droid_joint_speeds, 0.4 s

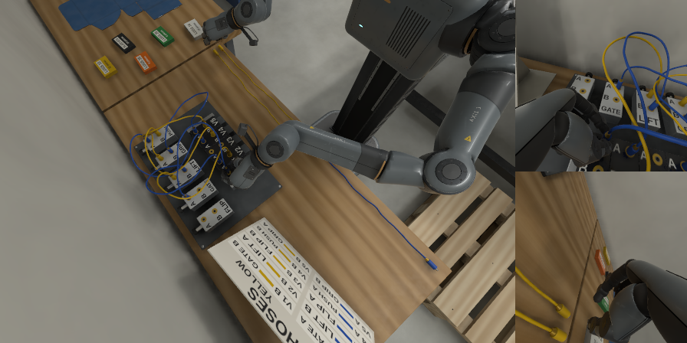R joints 24 116 -77 135 -3 -65 93, 398 -516 70, -1 -65 -76, 96 -22 18, 11, tips 17 27 123, 25 65 125, 6 44 75, -13 40 67. L joints 59 39 -68 95 36 -57 123, 669 -27 86, 12 -65 -75, -85 -46 26, 0, tips 16 -36 123, 25 -58 124, 6 -45 63, -14 -43 56. Torso joints 632. Base. Camera 729 240 754, -18 -29 -94, -78 62 -5

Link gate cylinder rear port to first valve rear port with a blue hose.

[0.00, 0.00, 0.00, -0.01, 0.00, 0.00, 0.00, 0.88, 0.000, 0.000, 0.000, 0.000, 0.000, 0.000, 0.000, 0.000, 0.000, 0.000, 0.000, 0.000, -0.03, -0.04, -0.02, -0.06, -0.04, 0.04, 0.00, 1.00, 0.000, 0.000, 0.000, 0.000, 0.000, 0.000, 0.000, 0.000, 0.000, 0.000, 0.000, 0.000, 0.000, 0.000, 0.000, 0.000]
